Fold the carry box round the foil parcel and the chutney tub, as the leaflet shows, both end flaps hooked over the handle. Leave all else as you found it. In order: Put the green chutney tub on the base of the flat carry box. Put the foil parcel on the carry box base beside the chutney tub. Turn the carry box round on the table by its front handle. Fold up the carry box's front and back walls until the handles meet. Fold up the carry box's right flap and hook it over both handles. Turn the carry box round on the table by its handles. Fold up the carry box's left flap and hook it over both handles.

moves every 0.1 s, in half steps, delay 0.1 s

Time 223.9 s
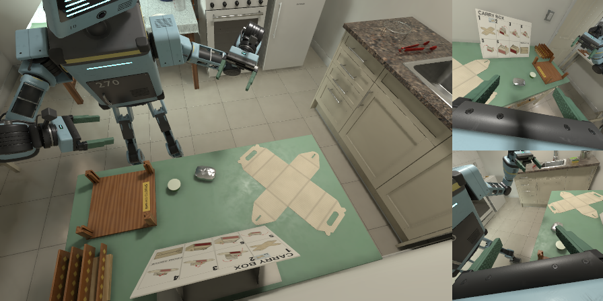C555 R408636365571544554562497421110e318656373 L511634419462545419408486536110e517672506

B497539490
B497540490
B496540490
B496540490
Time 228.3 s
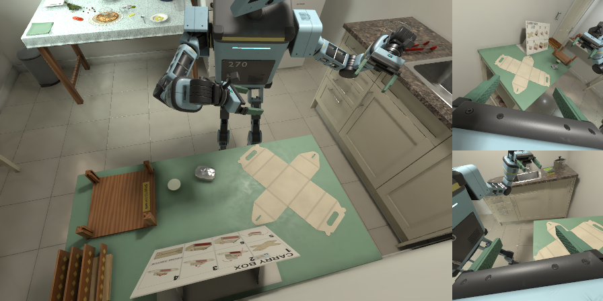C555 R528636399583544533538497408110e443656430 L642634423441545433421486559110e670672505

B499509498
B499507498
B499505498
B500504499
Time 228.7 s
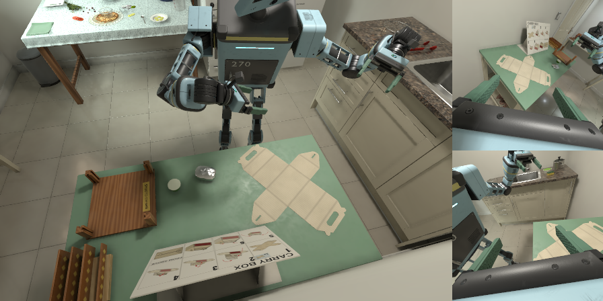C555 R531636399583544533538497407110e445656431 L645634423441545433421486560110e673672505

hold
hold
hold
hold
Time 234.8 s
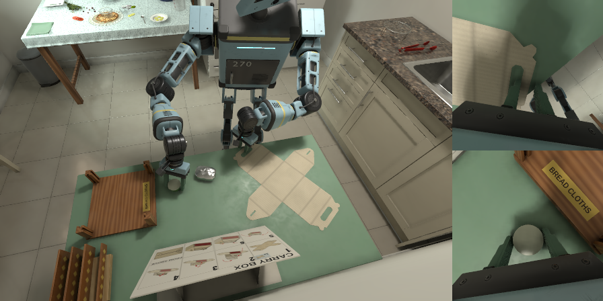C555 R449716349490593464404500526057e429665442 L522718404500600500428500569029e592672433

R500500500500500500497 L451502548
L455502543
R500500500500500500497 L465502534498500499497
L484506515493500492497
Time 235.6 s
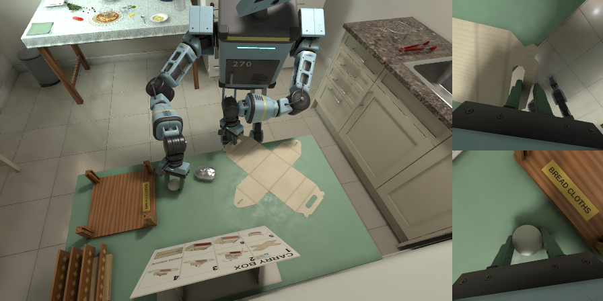C555 R449716349490593464404500526052e429665442 L513721413513598488429518568021e581670434

R500500500500500500497 L503502500495502496497
L508502506498506499500
L518502516500510500496
L532500531500520500500
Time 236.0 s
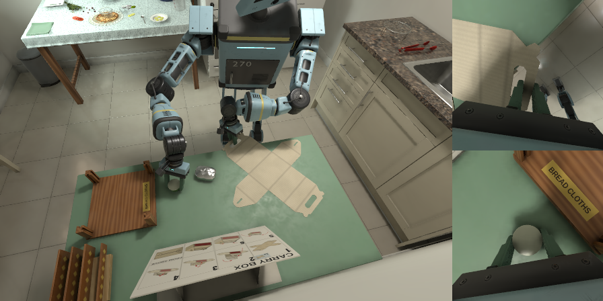C555 R449716349490593464404500526052e429665442 L514722415514598485432521570017e582669433

L549500542500530500500e562496487
L557500543501536498500e570482483
L563500540503536500500e572482487
L564500535503536500500
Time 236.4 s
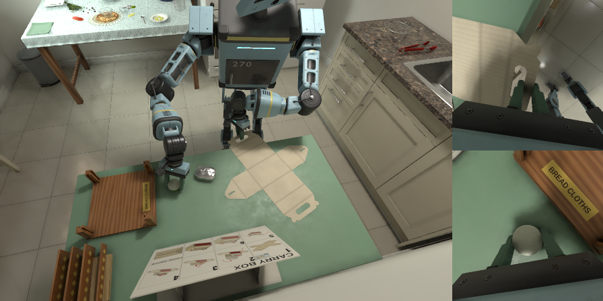C555 R449716349490593464404500526052e429665442 L526722423510598482451521585017e597667431

L568500533500536500500
L567500528500534500500
L568500523501534498500
L570502517501534498500
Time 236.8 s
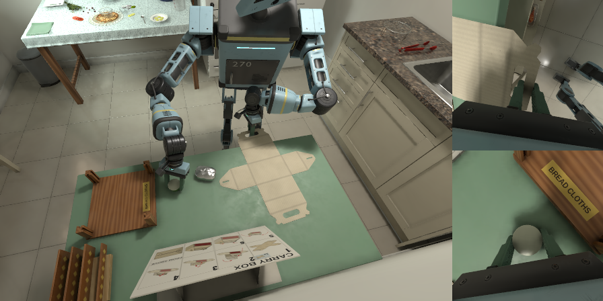C555 R449716349490593464404500526052e429665442 L540721430505598479476521595017e613665431

L569502515500534500500
L571500509501534498500
L572500504501534498500
L573500500502536501500e589484537
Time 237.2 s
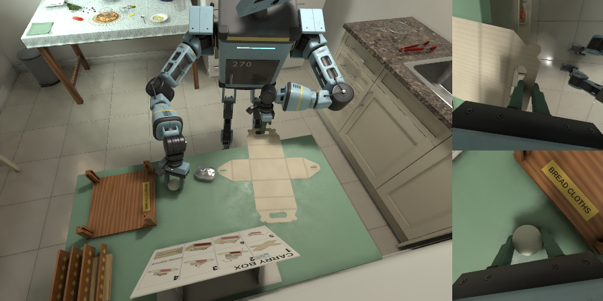C555 R449716349490593464404500526052e429665442 L555721432500598479501521598017e631661436

L568502496502534501500e583486543
L552500494501526498500
L532500497501516498500
L514500498500506500500
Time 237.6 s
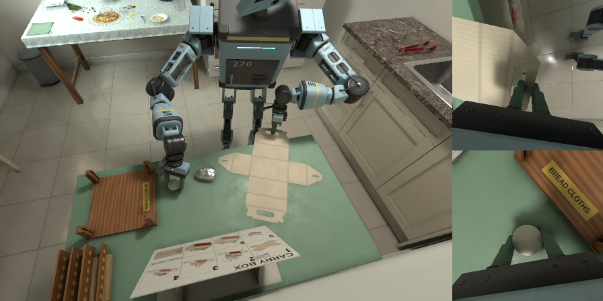C555 R449716349490593464404500526052e429665442 L566722431495598480520521596017e645658443

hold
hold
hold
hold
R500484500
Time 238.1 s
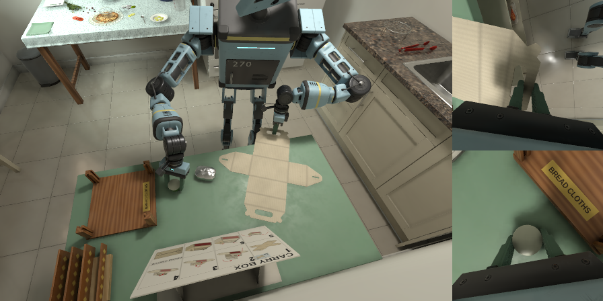C555 R449716349490593464404500526052e429665442 L567721431495598480521521596017e646658443

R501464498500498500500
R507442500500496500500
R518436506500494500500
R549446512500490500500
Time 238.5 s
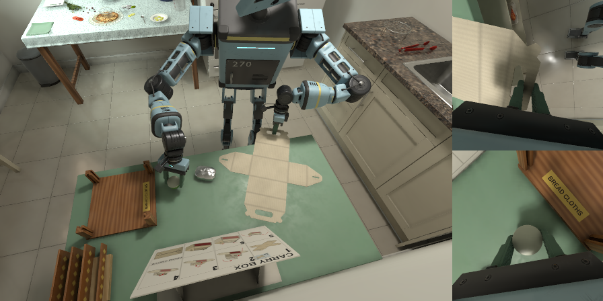C555 R450705349491593463403500524054e428661442 L567721431495598480521521596017e646658443

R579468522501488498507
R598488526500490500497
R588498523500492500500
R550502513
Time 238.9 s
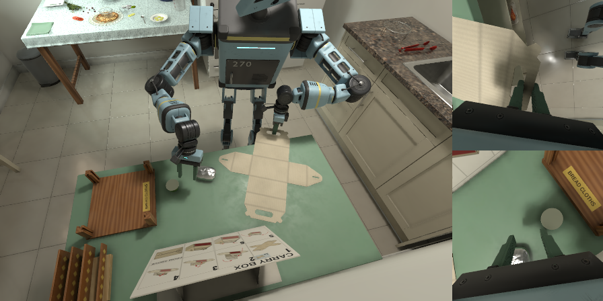C555 R469701354494593463401500516051e431661440 L567722431495598480521521596017e646658443

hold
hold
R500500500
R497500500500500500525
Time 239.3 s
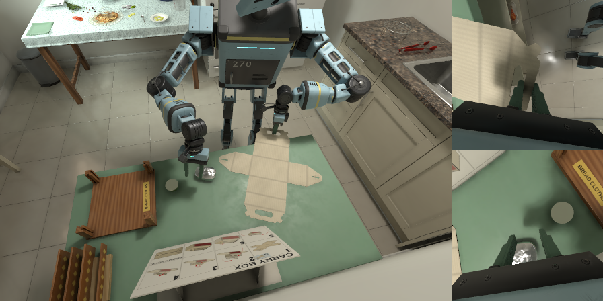C555 R470701355494593463401500516047e431661439 L567721431495598480521521596017e646658443

R476502499500504500500
R448506496500508500500
R424508495500510500500
R412512494500512500500
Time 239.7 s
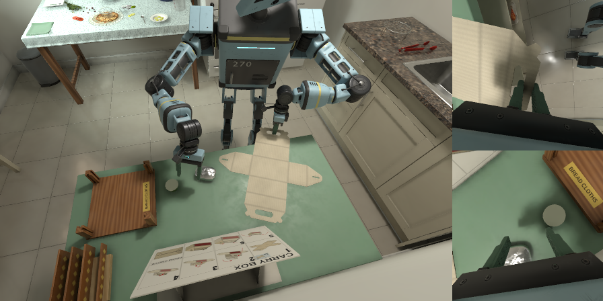C555 R461702354492593463402500520072e428661442 L567721431495598480521521596017e646658443

R420522490500510500500
R438536486500508500500
R462546481
R483550480
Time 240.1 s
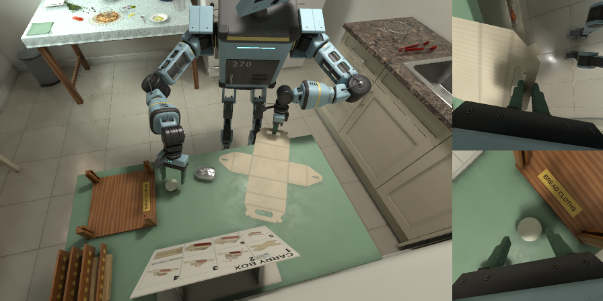C555 R447709351491593464404500526072e426662444 L567721431495598480521521596017e646658443

R494542485
R497528490
R498512496
R500504500
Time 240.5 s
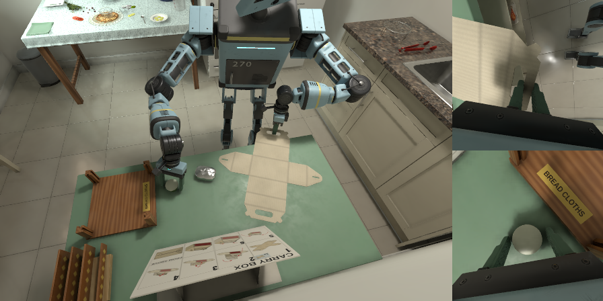C555 R446716349490593464403500526072e428664443 L567721431495598480521521596017e646658443

hold
R500498500500500500497
R500500500500500500497
hold
R500500500500500500497
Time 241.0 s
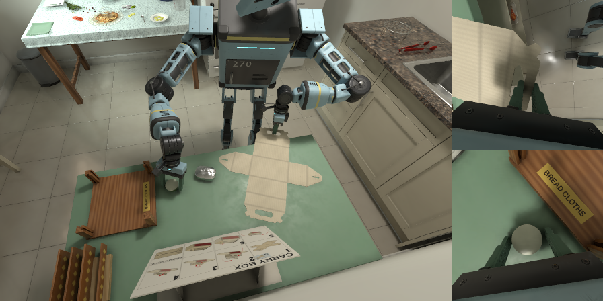C555 R446716349490593464403500526069e428664443 L567721431495598480521521596017e646658443

hold
R500500500500500500497
hold
R500500500500500500497
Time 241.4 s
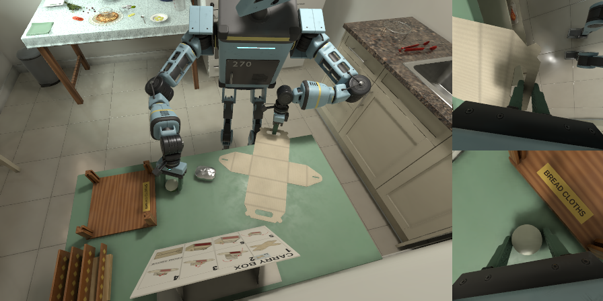C555 R446716349490593464403500526063e428664443 L567721431495598480521521596017e646658443

hold
R500500500500500500497
hold
R500500500500500500497
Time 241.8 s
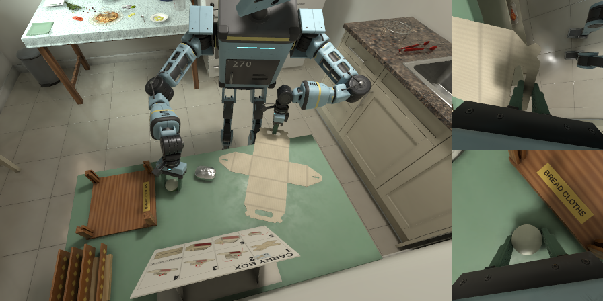C555 R446716349490593464403500526057e428664443 L567721431495598480521521596017e646658443

hold
R500500500500500500497
hold
R500500500500500500497
hold
R501500498500500500497
R501500498500500500497
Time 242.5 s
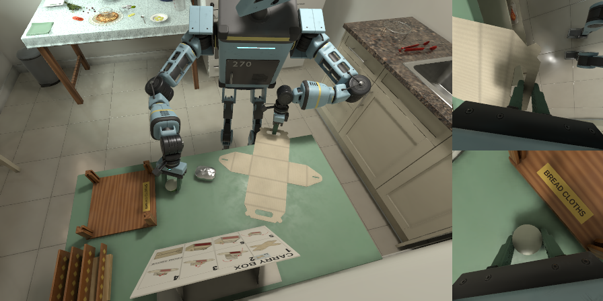C555 R446716349490593464403500526052e428664443 L567721431495598480521521596017e646658443

R500500500500500500497
R500500500500500500497
R500500500500502500497
R500500500500500500497
R500496500500500500497
R500482500500498500497
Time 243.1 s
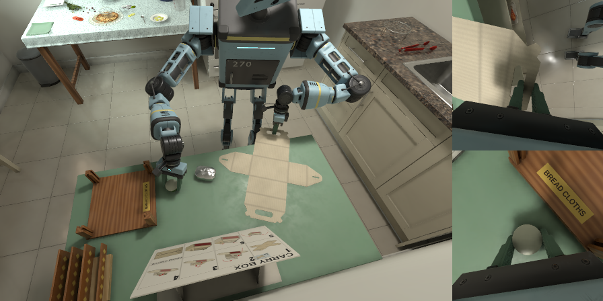C555 R446716349490593464404500526052e428664443 L567721431495598480521521596017e646658443

R500464500500498500497
R506444502500496500497
R521436506500494500497
R552448514500490500497
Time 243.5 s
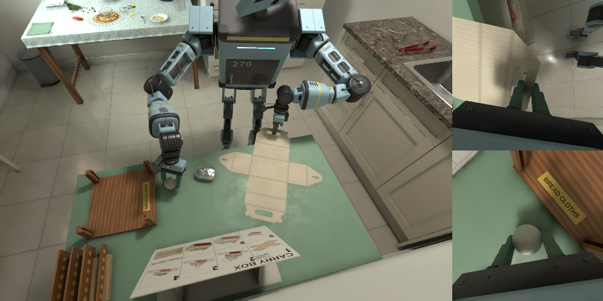C555 R447707349491593463403500524052e427660442 L567721431495598480521521596017e646658443

R582470521500488500497
R599488525500490500497
R602496527500490500497
R604502528500490500497
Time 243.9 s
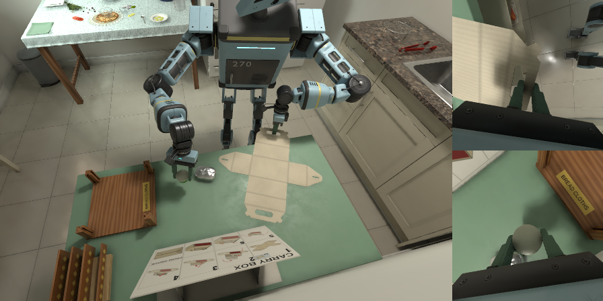C555 R465701354494593463401500517052e430661440 L567722431495598480521521596017e646658443

R604502528500490500497
R604502528501490498497
R604502528501490498497
R604502528500490500497
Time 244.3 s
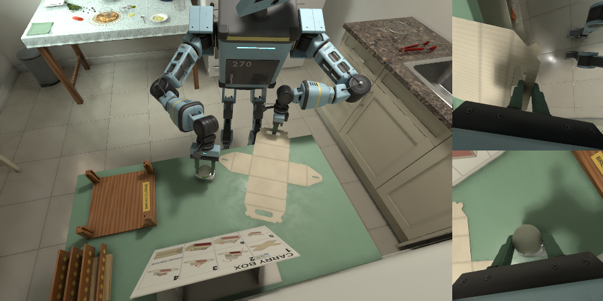C555 R487701360497593462400500509052e439664437 L567721431495598480521521596017e646658443

R604502528500490500497
R604500528500490500497
R604500528500488500497
R602500527500488500497
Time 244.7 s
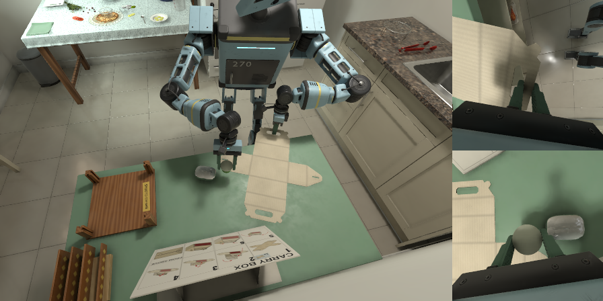C555 R510701366499593462400500501052e451665432 L567721431495598480521521596017e646658443

R602502527500490500497
R602504527500490500497
R600508527500490500497
R582524521500490500500
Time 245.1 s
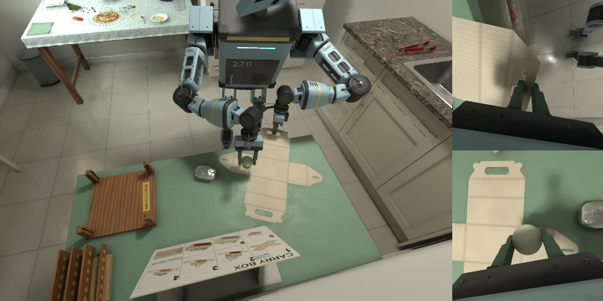C555 R532702372502593462400500493052e466666430 L567721431495598480521521596017e646658443

R558544516501492498497
R530554510501494498497
R512550504500494500497
R502536501498496499497
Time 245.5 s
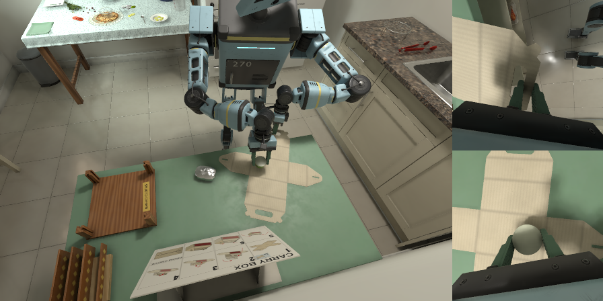C555 R542711375504593463401500488052e472670431 L567722431495598480521521596017e646658443

R502522501498498499497
R500512500500500500497
hold
hold
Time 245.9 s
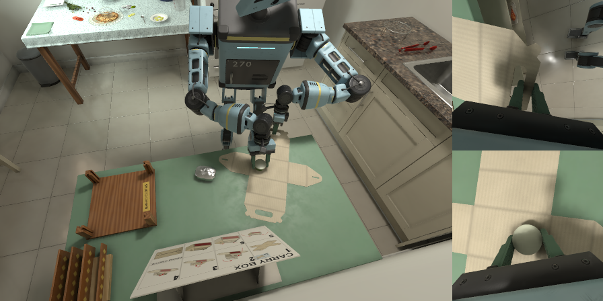C555 R543715375505593463401500487052e472671432 L567721431495598480521521596017e646658443

R498502499500500500516
hold
R500502500
hold
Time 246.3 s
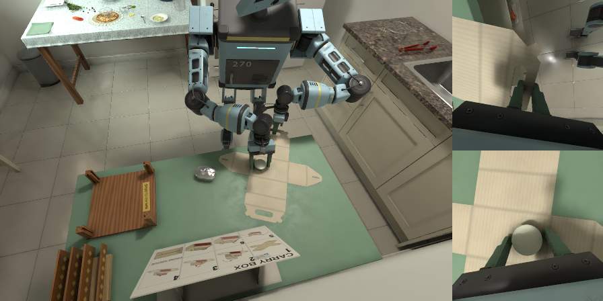C555 R542715375505593463401500487068e471671432 L567721431495598480521521596017e646658443

R500496500
R498482503
R498462506
R494442508
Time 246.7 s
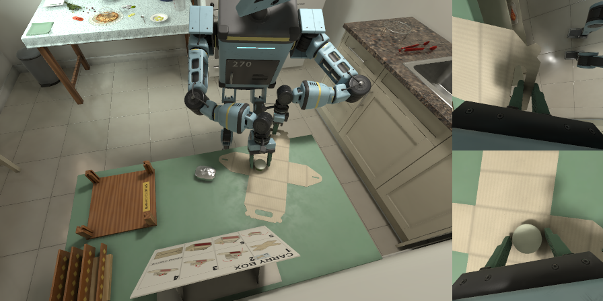C555 R542711376505593462401500487068e471670431 L567721431495598480521521596017e646658443

R486432509502502501522
R476444505501514498500
R471468498500528497500
R465486494500534497500
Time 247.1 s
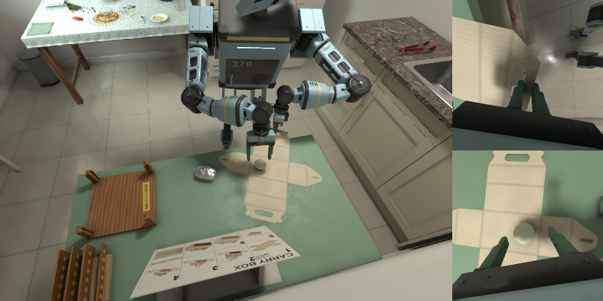C555 R538700377502593462400501497090e468666430 L567721431495598480521521596017e646658443

R460492490500536497500
R456498489498536496500
R456500489498536496500e478494499
R456500489500536497500e477484498
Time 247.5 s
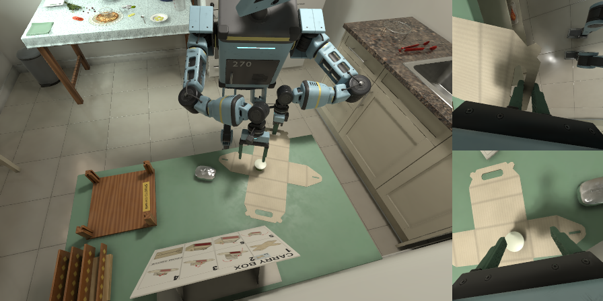C555 R529699375495592462403504523090e464666430 L567721431495598480521521596017e646658443

R453498489500536497500e480486497
R454498491500536497500e478488499
R454500491500536497500e478484499
R456498489498536496500e481486498
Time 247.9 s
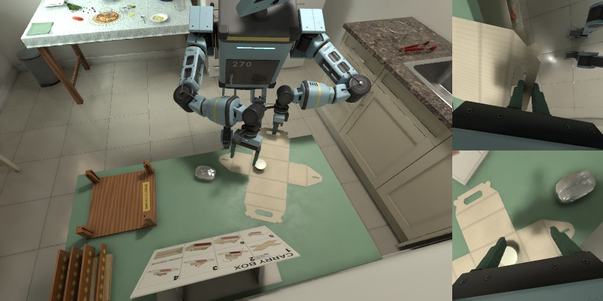C555 R519699373487592464413507549090e460662430 L567721431495598480521521596017e646658443

R454500491498536496500e480486500
R456502492500536497500e481484498
R456496489500536497500e484486498
R456500492500536497500
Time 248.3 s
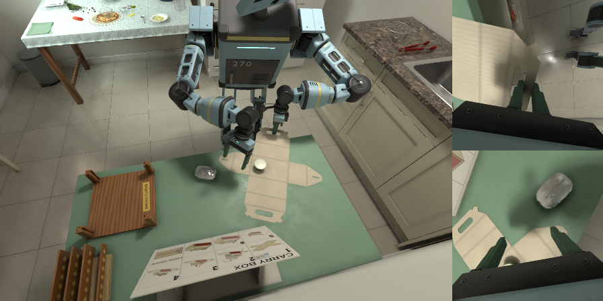C555 R509699370480593468429509570090e456659429 L567722431495598480520521596017e646658443

R456498492498536496500
R454498491498536496500e483490502
R454500491500536497500e483482500
R456500492500536497500e486486499
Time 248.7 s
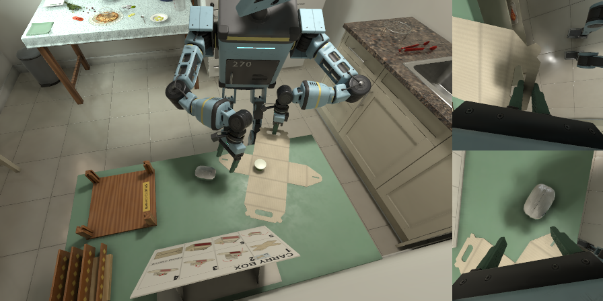C555 R500699369475593473451512586090e452658430 L567721431495598480521521596017e646658443

R456500492498536496500
R457498490498536496500
R458498493500536497500e489490502
R458500493500534497500e487482500
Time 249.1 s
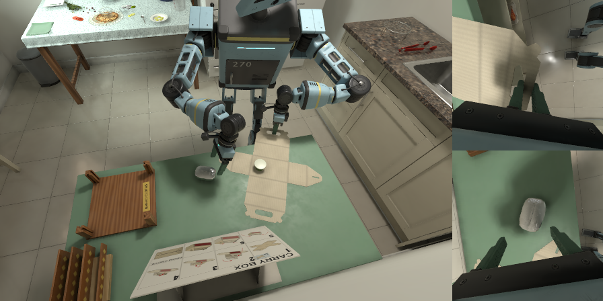C555 R490699367471594480476513596090e450657430 L567721431495598480521521596017e646658443

R462498491498532496500e487484500
R472500494500524497500
R482500497501516498500
R491498498
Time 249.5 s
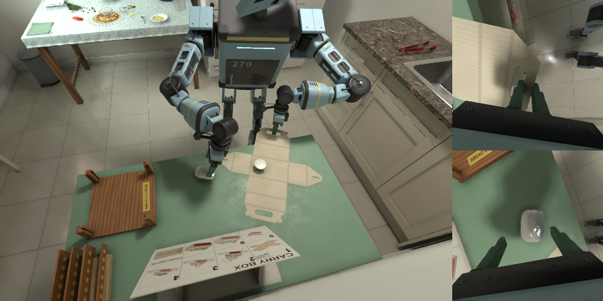C555 R484698365470594485495514599090e448655430 L567722431495598480520521596017e646658443

hold
hold
hold
R499512502500510500497
R496524502500520500500
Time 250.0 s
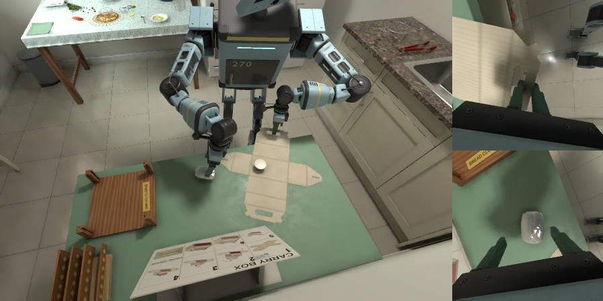C555 R483698365470594486496514599090e448655430 L567721431495598480521521596017e646658443

R495534504500528500500
R493538502499532502497
R489544502499526502500
R487548500498514499497
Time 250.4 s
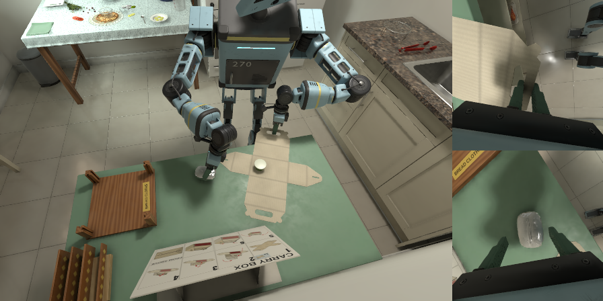C555 R482706366467594493517514598084e452659430 L567721431495598480521521596017e646658443

R487540500498506499500
R488528499500502500500
R494512498
hold
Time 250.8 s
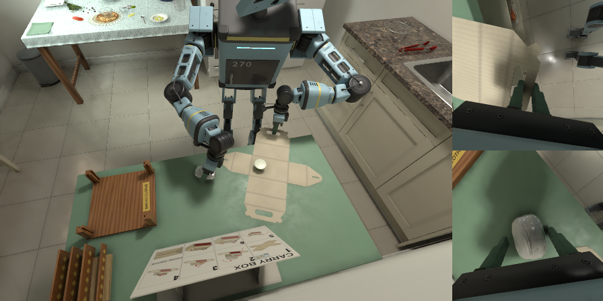C555 R479714366467594494522514597081e451661431 L567721431495598480521521596017e646658443

hold
R500500500500500500497
hold
R500500500500500500497
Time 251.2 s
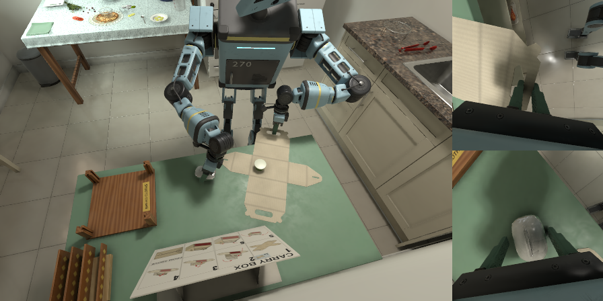C555 R480714366467594494522514597078e451661431 L567721431495598480521521596017e646658443

hold
R500500500500500500497
hold
R500500500500500500497
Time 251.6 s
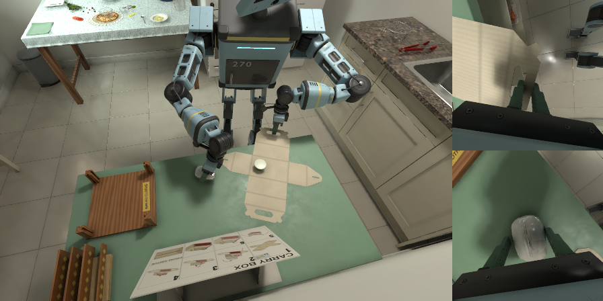C555 R480714366467594494522514597072e451661431 L567721431495598480521521596017e646658443

hold
R500500500500500500497
hold
R500500500500500500497
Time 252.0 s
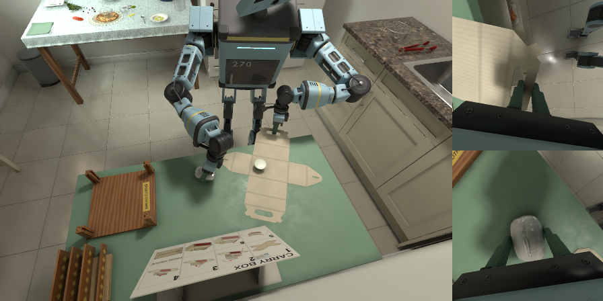C555 R480714366467594494522514597066e451661431 L567721431495598480521521596017e646658443

hold
R500500500500500500497
R500500500500500500497
hold
R500500500500500500497
hold
R500492500500496500500
R501476498500492500500
R506456499500484500497
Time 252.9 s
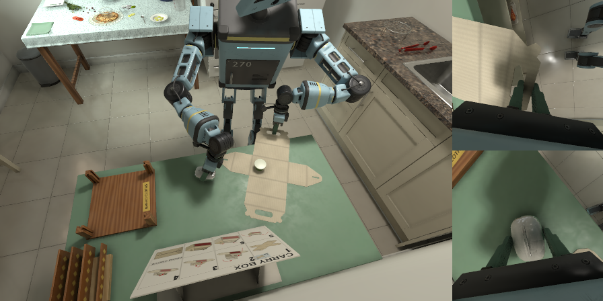C555 R480712366467594493519514597065e450661431 L567722431495598480521521596017e646658443

R516438499500476500500
R530442500500470500500
R547460501500466500500
R564484505502464501500
